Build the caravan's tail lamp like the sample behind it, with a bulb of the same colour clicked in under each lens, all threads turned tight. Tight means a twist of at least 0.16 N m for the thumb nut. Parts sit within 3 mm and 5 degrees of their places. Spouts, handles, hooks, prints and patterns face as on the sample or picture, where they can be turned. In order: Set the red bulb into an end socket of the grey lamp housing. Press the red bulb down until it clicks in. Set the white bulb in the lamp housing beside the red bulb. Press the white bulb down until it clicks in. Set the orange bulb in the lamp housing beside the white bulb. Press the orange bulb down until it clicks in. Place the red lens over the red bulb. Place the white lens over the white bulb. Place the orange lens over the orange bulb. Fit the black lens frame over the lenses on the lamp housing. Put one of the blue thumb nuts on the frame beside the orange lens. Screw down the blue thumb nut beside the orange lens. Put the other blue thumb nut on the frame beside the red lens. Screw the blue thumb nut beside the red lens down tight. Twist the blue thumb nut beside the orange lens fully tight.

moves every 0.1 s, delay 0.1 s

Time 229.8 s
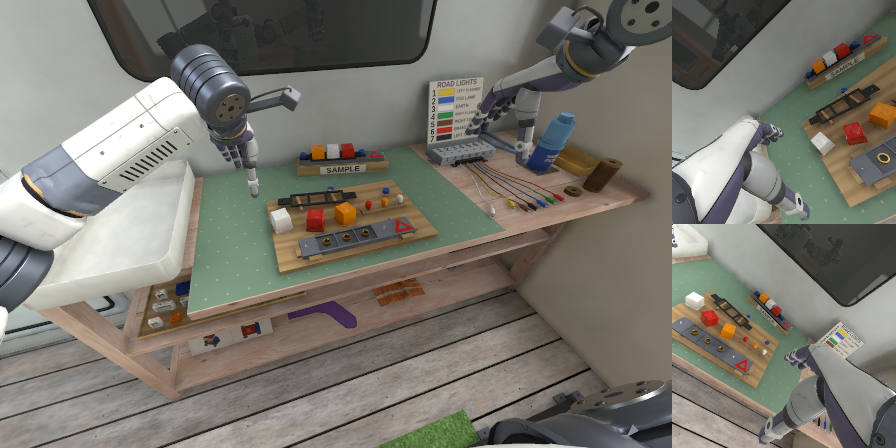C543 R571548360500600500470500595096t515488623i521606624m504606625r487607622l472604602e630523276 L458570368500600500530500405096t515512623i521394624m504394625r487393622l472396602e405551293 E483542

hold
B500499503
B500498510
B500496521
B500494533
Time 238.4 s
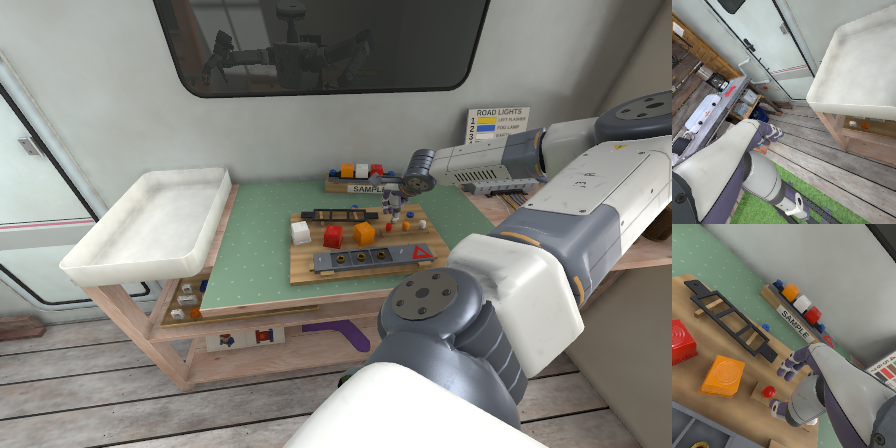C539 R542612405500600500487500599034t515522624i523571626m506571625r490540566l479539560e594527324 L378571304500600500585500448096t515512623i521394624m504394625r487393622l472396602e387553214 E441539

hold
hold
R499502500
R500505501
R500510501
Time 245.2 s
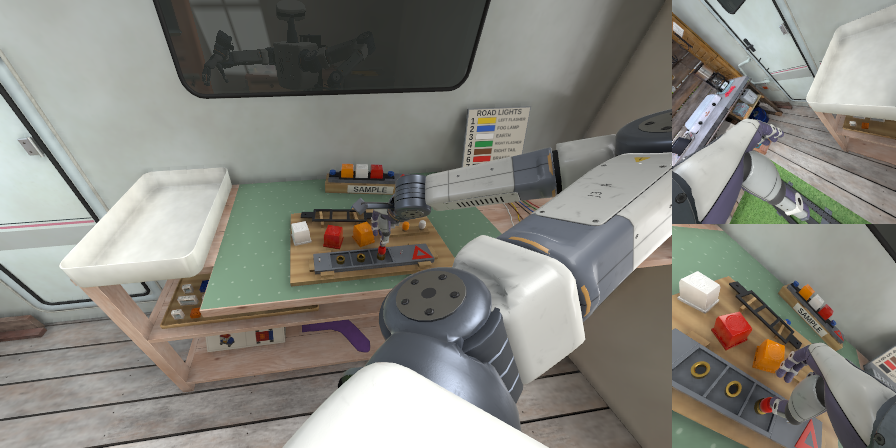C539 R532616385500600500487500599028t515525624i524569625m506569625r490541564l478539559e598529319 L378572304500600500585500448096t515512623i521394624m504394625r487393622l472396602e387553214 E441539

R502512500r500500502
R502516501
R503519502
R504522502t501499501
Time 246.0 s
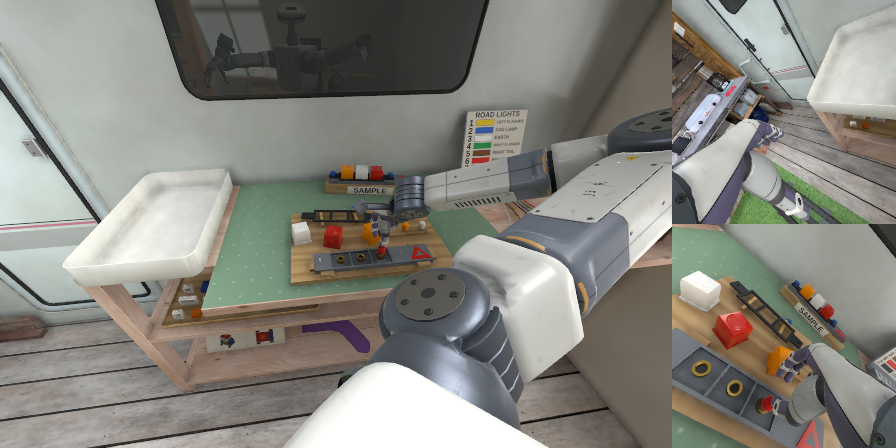C538 R532617386499600499487501599027t515527623i524569625m506569625r490541566l478539560e597530323 L378572305500600501585500448096t515512623i521394624m504394625r487393622l472396602e388553216 E441539

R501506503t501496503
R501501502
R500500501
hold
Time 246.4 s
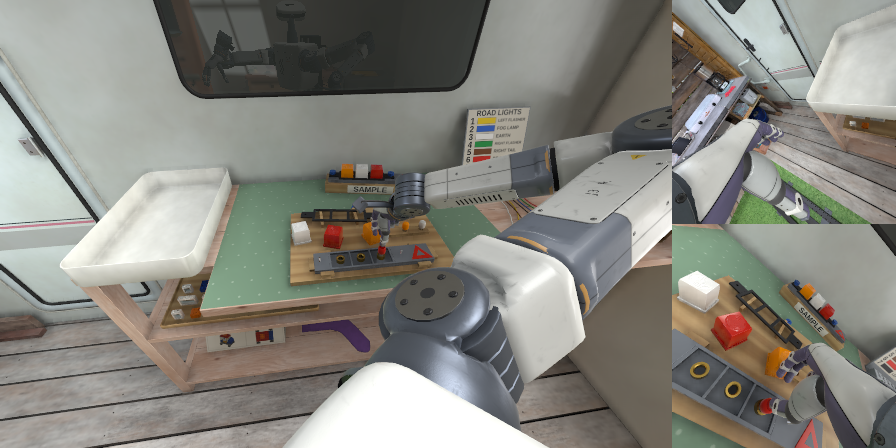C539 R532616385500600499487501599030t515524625i524569625m506569625r490541566l478539560e597528320 L378572304500600500585500448096t515512623i521394624m504394625r487393622l472396602e387553214 E441539

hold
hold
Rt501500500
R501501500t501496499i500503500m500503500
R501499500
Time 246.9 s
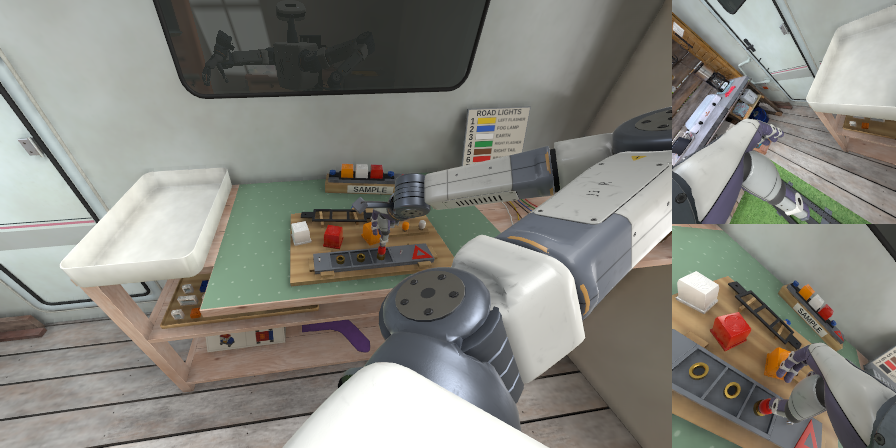C539 R532616385500600500487500599030t515524626i524569625m506569625r490541566l478539560e597529320 L378572304500600500585500448096t515512623i521394624m504394625r487393622l472396602e387553214 E441539

R504496502
R508494505t499500499
R514494509t499501500
R519496513
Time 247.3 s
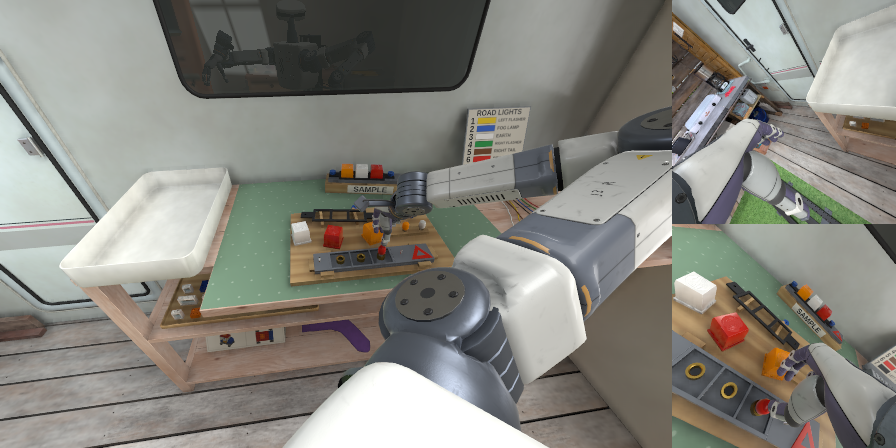C539 R533615385500600500487500599036t516520625i524572625m506572625r490541566l478539560e597528319 L378572304500600500585500448096t515512623i521394624m504394625r487393622l472396602e387553214 E441539

R525497516t500501500
R529499519
R534501522e500494495
R539503525
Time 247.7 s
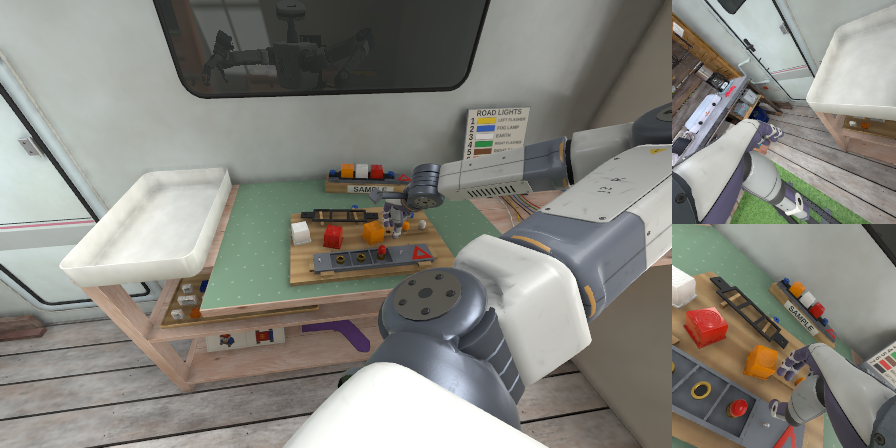C539 R540613390500600500487500599035t515521624i524572625m506572625r490541566l478539560e597524316 L378572304500600500585500448096t515512623i521394624m504394625r487393622l472396602e387553214 E441539

R542504527
R543504528
R539503525
R532502521
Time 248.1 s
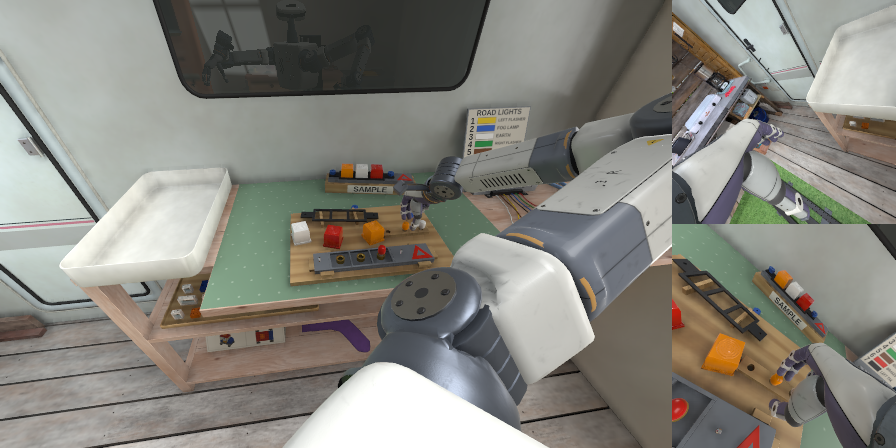C539 R557614401500600500487500599035t515522624i524572625m506572625r490541566l478539560e596521317 L378571304500600500585500448096t515512623i521394624m504394625r487393622l472396602e387553214 E441539

R522502515
R515502510
R508501506
R505500503
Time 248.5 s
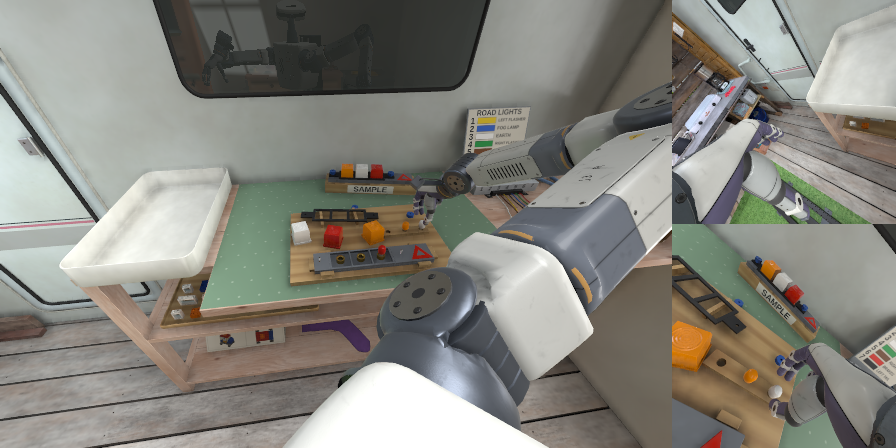C539 R567615408500600500487500599035t515522624i524572625m506572625r490541566l478539560e594521319 L378571304500600500585500448096t515512623i521394624m504394625r487393622l472396602e387553214 E441539

hold
hold
hold
R500503500
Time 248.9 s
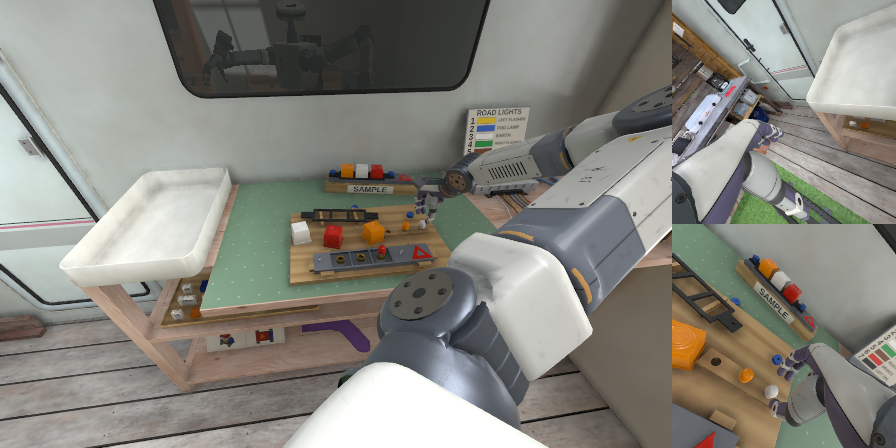C539 R568615409500600500487500599035t515522624i524572625m506572625r490541566l478539560e594522320 L378572304500600500585500448096t515512623i521394624m504394625r487393622l472396602e387553214 E441539

R501506500
R501512501
R501515501
R500515501
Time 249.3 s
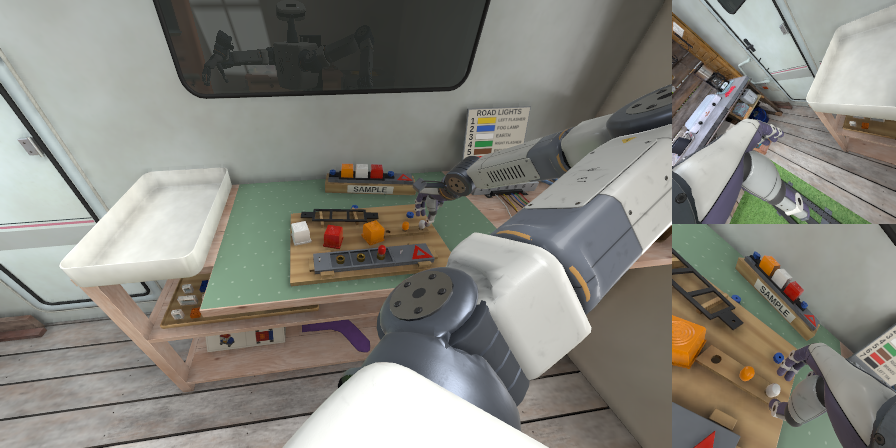C539 R569618409500600500487500599035t515522624i524572625m506572625r490541566l478539560e594522321 L378572304500600500585500448096t515512623i521394624m504394625r487393622l472396602e387553214 E441539

R500512500
R500507500
R500504500
hold
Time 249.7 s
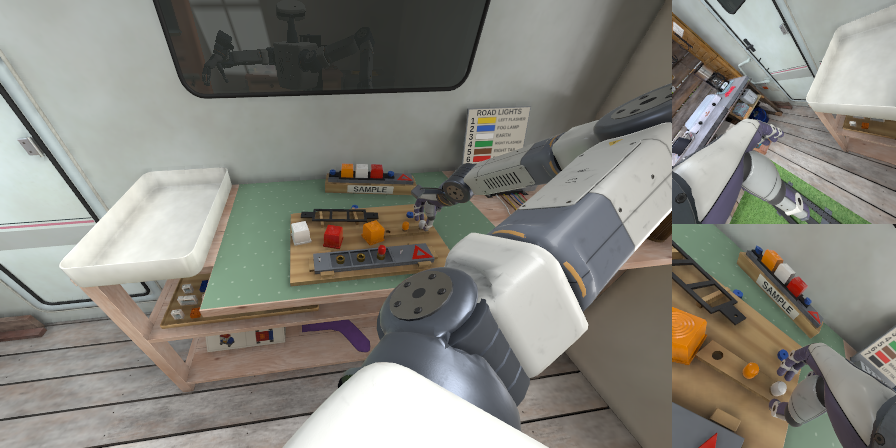C539 R569622409500600500487500599035t515522624i524572625m506572625r490541566l478539560e593524323 L378572304500600500585500448096t515512623i521394624m504394625r487393622l472396602e387553214 E441539

hold
hold
Rt500506500i500494500m500495500
Rt500512500i500488500m500489500
Rt500511500i500488500m500489500
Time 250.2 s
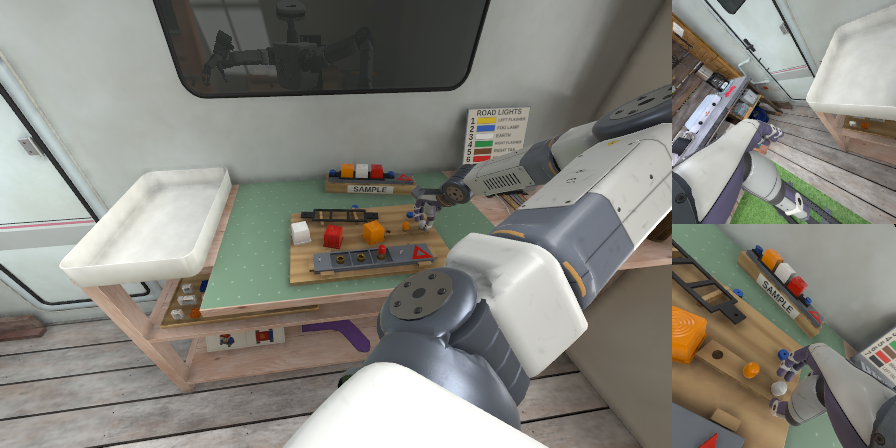C539 R569623409500600500487500599032t515523624i524571625m506571625r490541566l478539560e593524323 L378572304500600500585500448096t515512623i521394624m504394625r487393622l472396602e387553214 E441539

Rt500503499i500498499m500499499
Rt501508498i499497499m500498499r500500498l501500498
Rt501514496i499494498m499495498r500500497
Rt501515496i499492498m499493498l501500497
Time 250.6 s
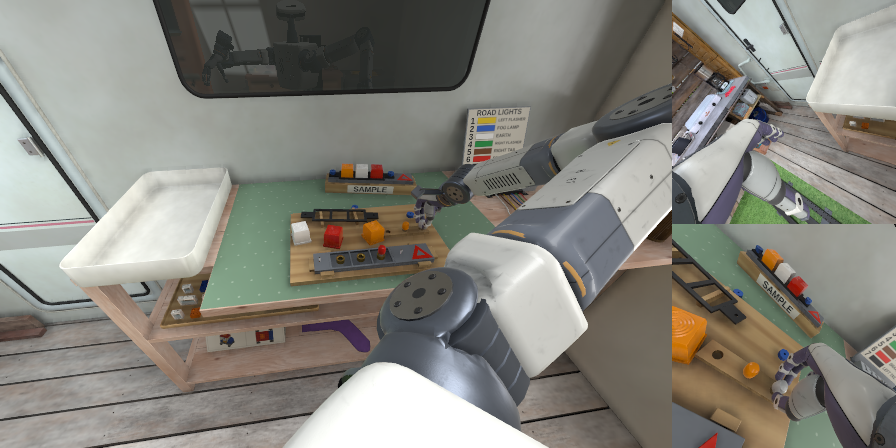C539 R569623409500600500487500599015t515533624i524563625m506563624r490541565l479539559e593524323 L378572304500600500585500448096t515512623i521394624m504394625r487393622l472396602e387553214 E441539

R500498500t501515495i499491497m500492497r500500497
R500495500i498490497r500500497l501500497
R500491500r500500497
R499487499i498491497r500500497l500500498
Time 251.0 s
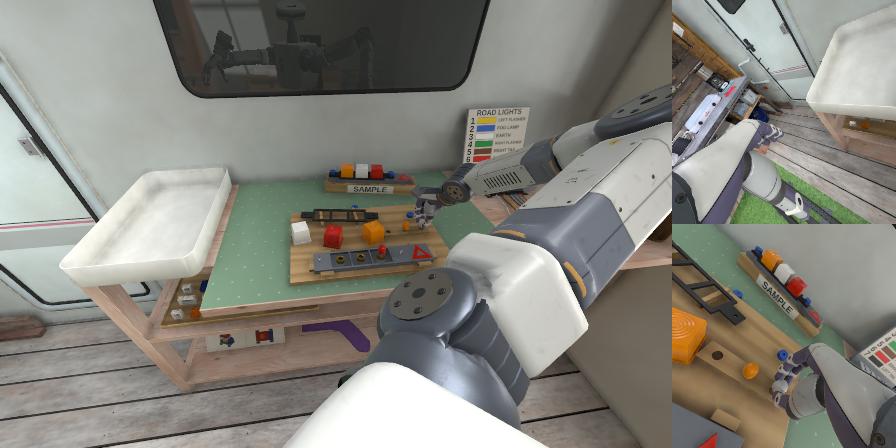C539 R569622409500600500487500599013t515534624i524561625m507562624r490541561l479539556e593524323 L378572304500600500585500448096t515512623i521394624m504394625r487393622l472396602e387553214 E441539

R498482499l500500498
R496478498r500501497l500501498
R489478493
R481481487
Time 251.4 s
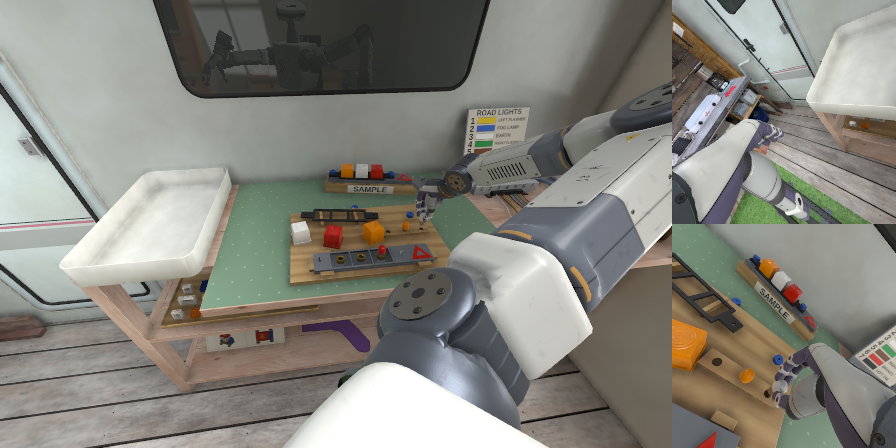C539 R568614408500600500487500599013t515534624i524561625m507561624r491541558l479540553e594521320 L378572304500600500585500448096t515512623i521394624m504394625r487393622l472396602e387553214 E441539

R472485482r499501499l500501499e499488490
R466488479e501493491
R460491475e503498492
R457493472r500501499l500501499
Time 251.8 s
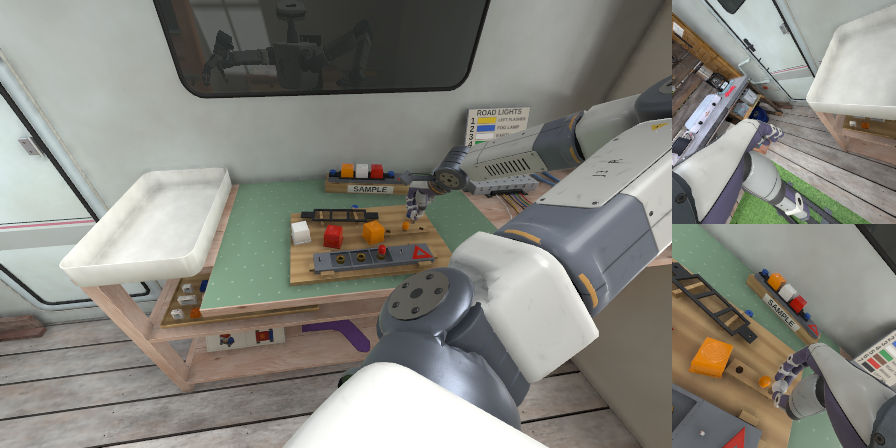C539 R557609401500600500487500599013t515534624i524561625m507561624r490542557l479541552e594517316 L378571304500600500585500448096t515512623i521394624m504394625r487393622l472396602e388553214 E441539

R454495470
R452497469
R450500469
R452503470
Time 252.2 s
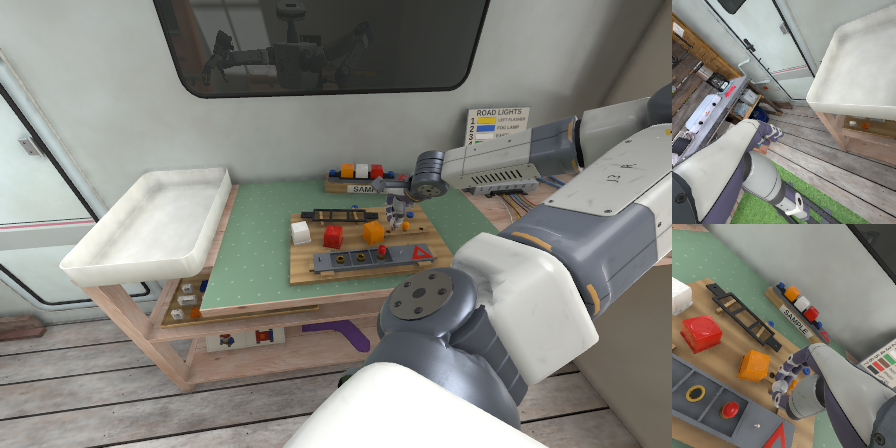C539 R539607390500600501487499599013t515534624i524561625m507561624r490543556l478542551e595518315 L378572304500600500585500448096t515512623i521394624m504394625r487393622l472396602e387553214 E441539

R454508471
R460513475
R470518481500500501500
R480519488
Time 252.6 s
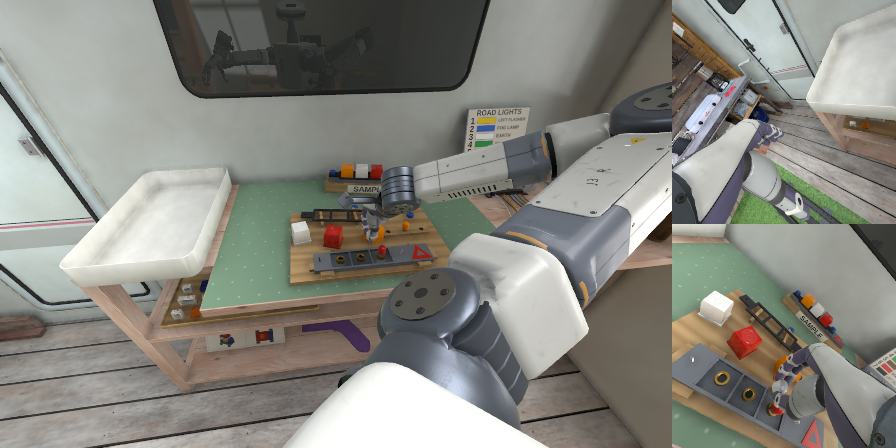C539 R522610379500600501487499599013t515534624i524561625m507561624r490543556l478542551e594523322 L378572304500600500585500448096t515512623i521394624m504394625r487393622l472396602e387553214 E441539

R490517493
R496513497
R499507499
R500503500
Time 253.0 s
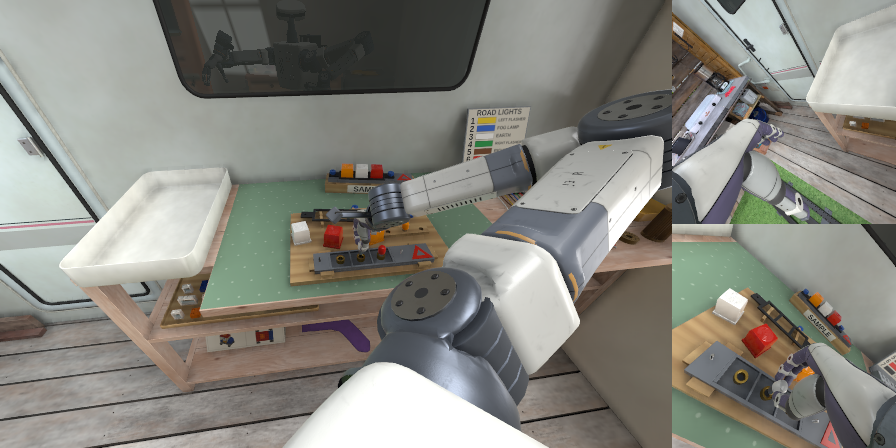C539 R518616377499600501487499599013t515534624i524561625m507561624r490543556l478542551e592528328 L378572304500600500585500448096t515512623i521394624m504394625r487393622l472396602e387553214 E441539

hold
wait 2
R500501499
R500502498
R500504497
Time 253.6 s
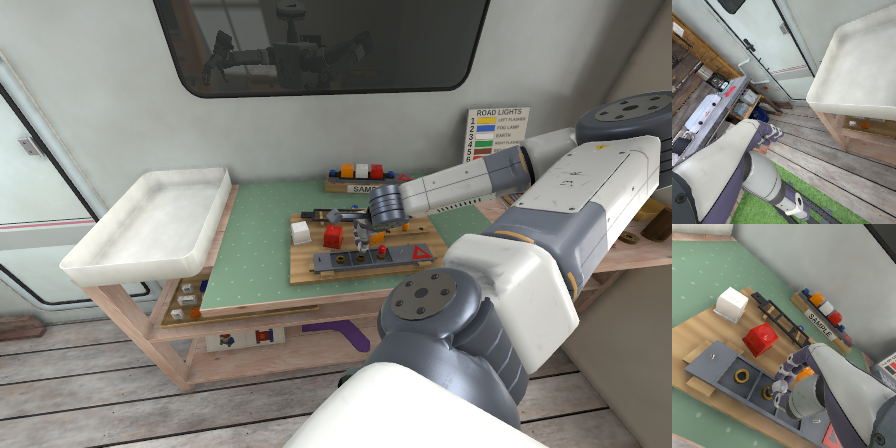C539 R518617377499600501487499599013t515534624i524561625m507561624r490543556l478542551e592528328 L378572304500600500585500448096t515512623i521394624m504394625r487393622l472396602e387553214 E441539

R500506498
R500507499
R500508500500500499500
R500506500m499492497
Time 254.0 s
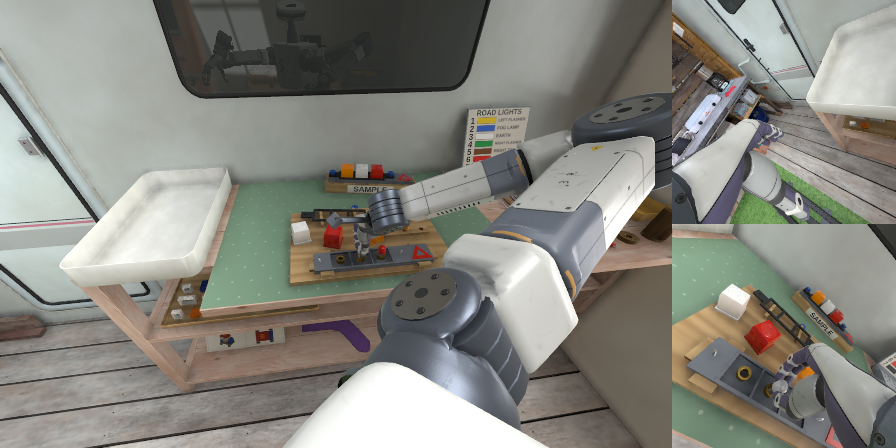C539 R519619376499600501487499599012t515534624i524561625m507561624r490543556l478542551e591529329 L378572304500600500585500448096t515512623i521394624m504394625r487393622l472396602e387553214 E441539

R499505500
hold
hold
Rt502512496i499493498m500494497
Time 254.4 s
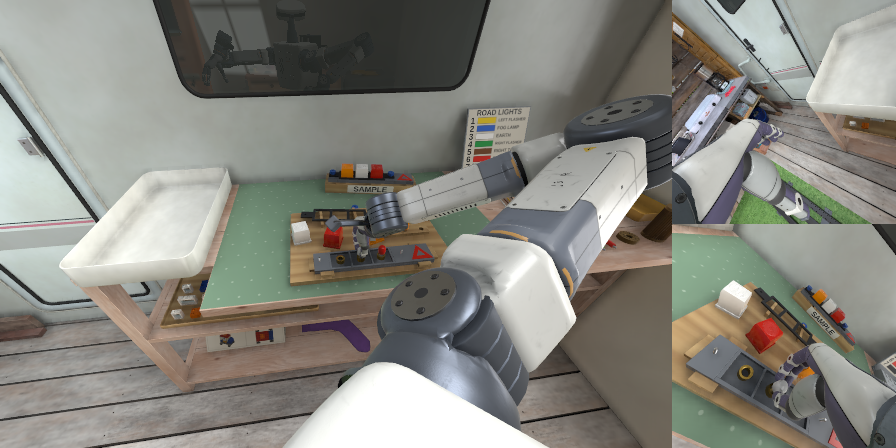C539 R518620376500600501487499599012t515533624i524561625m506561624r490543556l478542551e591530330 L378572304500600500585500448096t515512623i521394624m504394625r487393622l472396602e387553214 E441539

Rt501510497i499494498m500495498
hold
Rt500505498i500497499m500498499
R500501499t500501500i500500501m500500501
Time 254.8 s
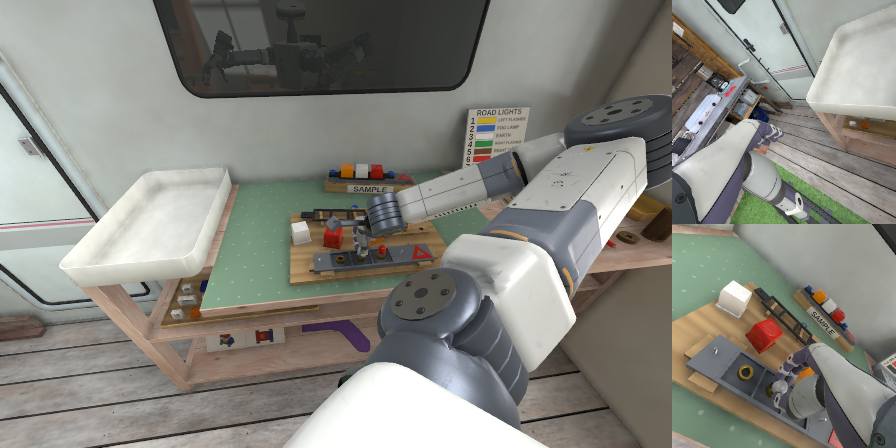C539 R518620376500600501487499599013t515533624i524561625m506561624r490543556l478542551e591530330 L378572304500600500585500448096t515512623i521394624m504394625r487393622l472396602e387553214 E441539

Rt500498500i500502500m500502500
R500499499t500496500i500504500m500504500
R500496500t500494500i500506499m500506500r500499502l500499501
R500492500i500506500m500507501r500497503l501497503
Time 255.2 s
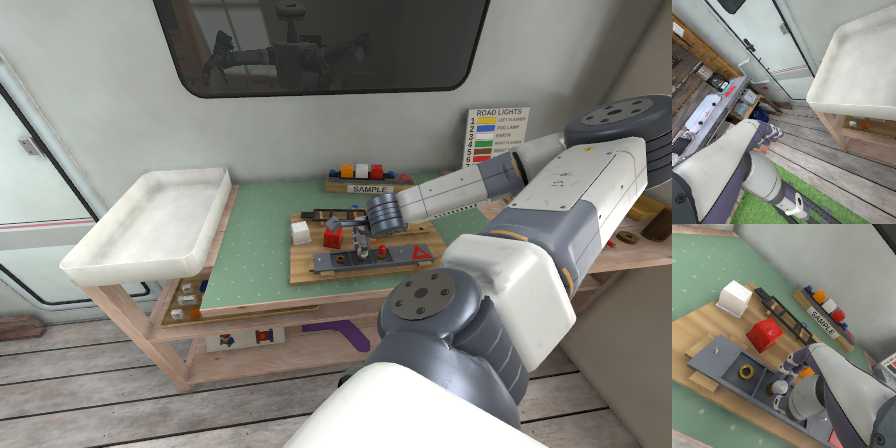C539 R518620376500600501487499599020t515530624i524564625m506564624r490543556l478542551e591530330 L378572304500600500585500448096t515512623i521394624m504394625r487393622l472396602e387553214 E441539

R500489502i500503500m500503500r500498506l501498505
R500486505m500501500r500499504l500499503
R499488510t500499500r500500503l500500502
R498492514r500500502l500500502
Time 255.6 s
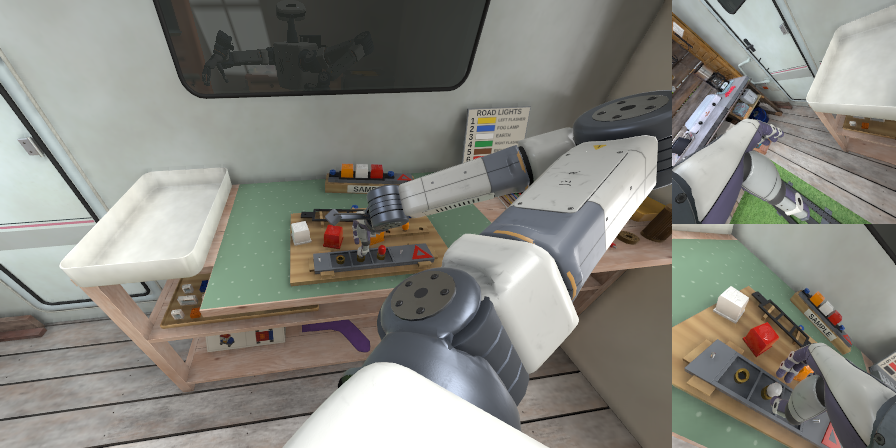C539 R518616377500600501487499599028t515526624i524569625m506569625r490540562l478539555e591528329 L378572304500600500585500448096t515512623i521394624m504394625r487393622l472396602e387553214 E441539

R498498515r500500502
R498502513r500500502l501500502
R499506508r500500502
R500508504r500500502l500500502
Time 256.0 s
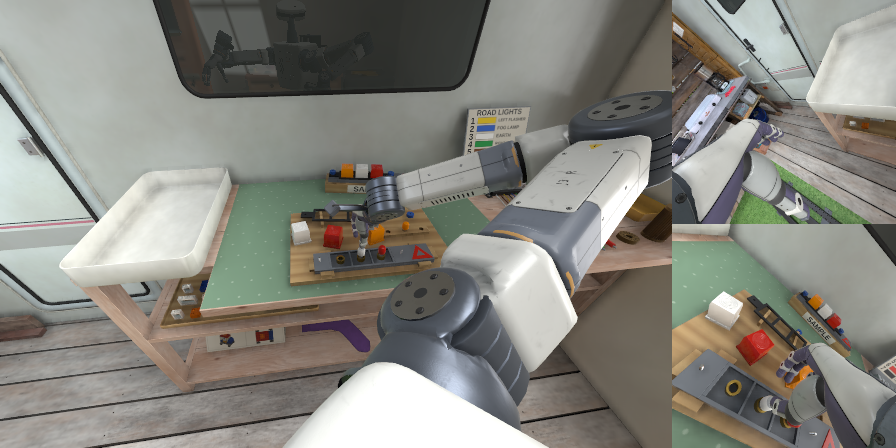C539 R518615382500600500487500599028t515525624i524569625m506569625r490540564l479539558e590529330 L378572304500600500585500448096t515512623i521394624m504394625r487393622l472396602e387553214 E441539

R501510501r500500502
R502513501499500500500l500500501
R502517501
R503520502
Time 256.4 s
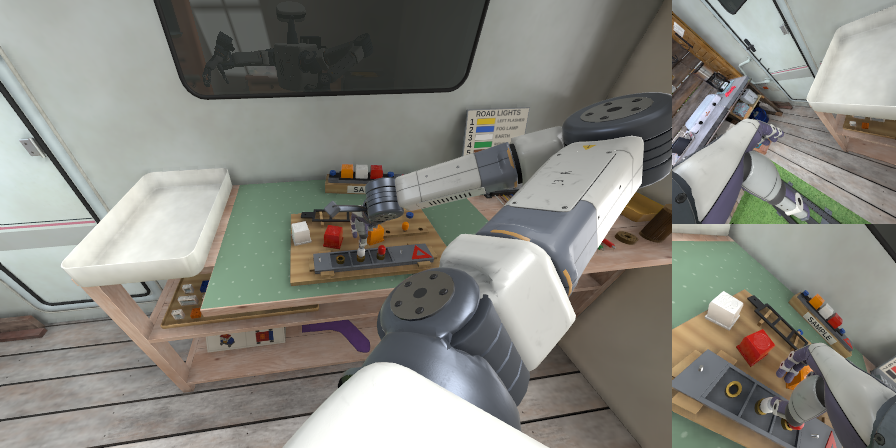C539 R518616384500600500487500599028t515525624i524569625m506569625r490540566l478539559e590530332 L378571304500600500585500448096t515512623i521394624m504394625r487393622l472396602e387553215 E441539

R503521501t501500501
R503522502t501499502
R503519503
R502514503e501508502
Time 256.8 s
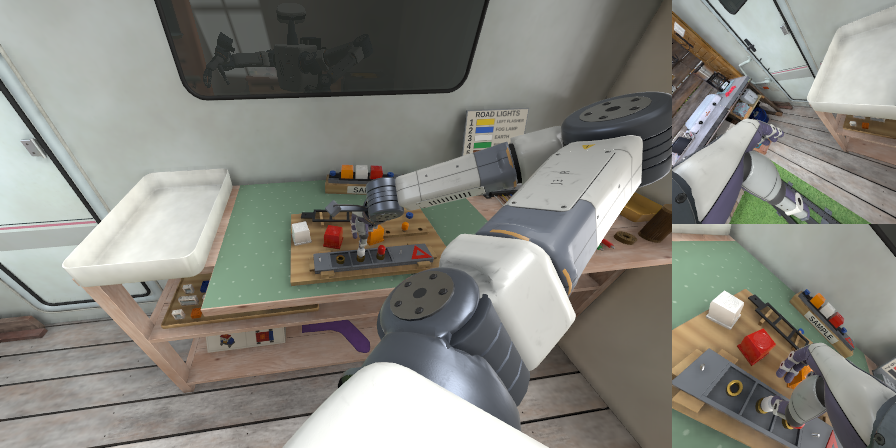C538 R518617384499600499487501599027t515526623i524569625m506569625r490540566l478539559e590530333 L378572304500600501585500448096t515512623i521394624m504394625r487393622l472396602e387553216 E441539

R501508503
R500502502t501497502
R500499501
hold
